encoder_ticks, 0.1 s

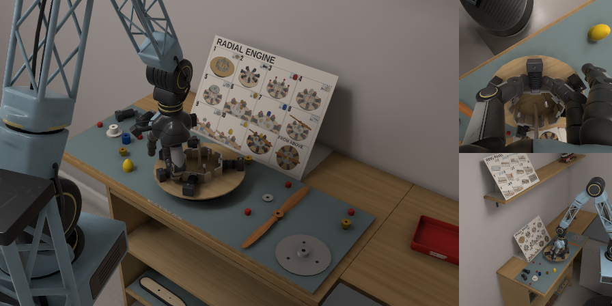R joints 11 20 0 134 3 27 -53, 500 -77 980, -1 3 -100, 77 64 1, 21, tips 0 -23 175, 30 94 176, 0 21 177, -30 94 176. Torso joints 560. Base. Camera -526 -553 1844, 77 24 -59, 31 -95 1
2174,2277,2052,3575,2080,2351,1448,21,0,-23,175,30,94,176,0,21,177,-30,94,176,560,0,0,2048

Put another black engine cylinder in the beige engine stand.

2175,2277,2052,3575,2080,2351,1448,25,0,-26,176,30,94,176,0,24,178,-30,94,177,559,0,0,2048
